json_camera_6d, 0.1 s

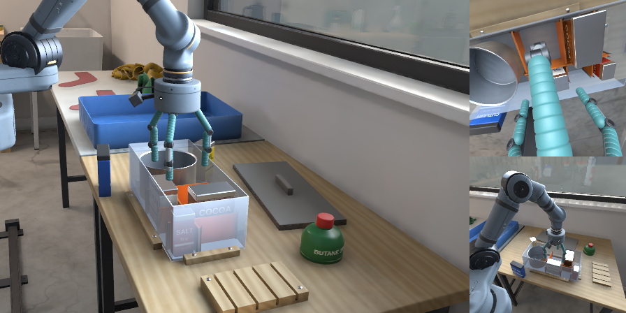R -133 25 1144, -5 94 34, 80 24 -54, 120. Base. Camera 554, 5 -94 -34
{"arm": {"position": [-0.133, 0.025, 1.144], "rotation": [0.593, -0.242, 0.768, 0.803, 0.241, -0.545], "gripper": 0.120}, "base": [0.000, 0.000, 0.000]}

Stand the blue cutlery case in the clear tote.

{"arm": {"position": [-0.137, 0.022, 1.147], "rotation": [0.641, -0.219, 0.736, 0.765, 0.263, -0.588], "gripper": 0.128}, "base": [0.000, 0.000, 0.000]}
